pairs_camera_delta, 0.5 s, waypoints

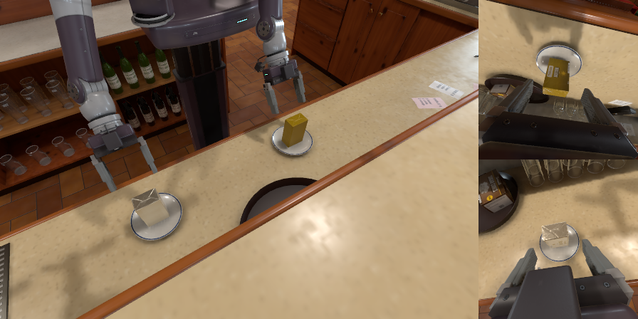R -262 43 575, 36 91 22, -86 41 -29, 92. L 155 -175 736, 31 89 35, 86 -41 29, 94. Camera 606, -2 -61 -79

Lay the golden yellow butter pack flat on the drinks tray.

R: position x=+0 y=+0 z=+0 | L: position x=+16 y=+46 z=+11 rotation rx=+0.2 ry=+0.1 rz=-0.1
